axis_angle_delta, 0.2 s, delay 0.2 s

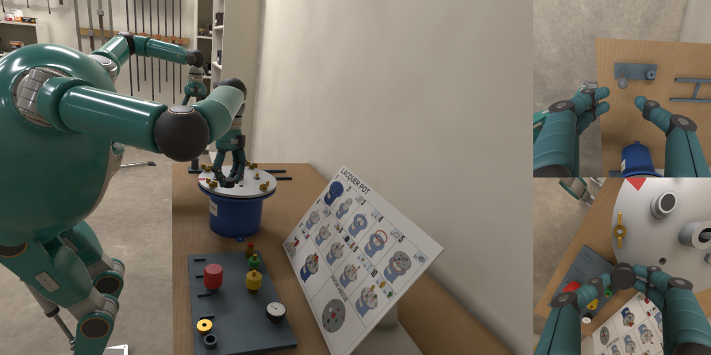R 446 -176 208, 1 0 -100, 76 65 1, 28, tips 0 -23 146, 12 22 147, -12 22 147. L 395 423 248, 1 0 -100, 100 -1 1, 34, tips 0 26 145, 12 -25 147, -12 -25 146. Base. Camera 296 -1024 561, 27 89 -37, 96 -26 9

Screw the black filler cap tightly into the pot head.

right position: 0.4 8.5 1.6; rotation: -0.01 0.00 1.00 22.0; gripper: 1.3; thumb: 0.0 1.4 -0.4; index: 0.0 -0.9 -0.2; middle: 0.0 -1.0 -0.3
left position: 0.0 0.0 0.1; rotation: -0.60 -0.79 -0.09 0.1; gripper: 3.4; thumb: 0.0 0.0 0.0; index: 0.0 0.0 -0.1; middle: 0.0 0.0 0.0
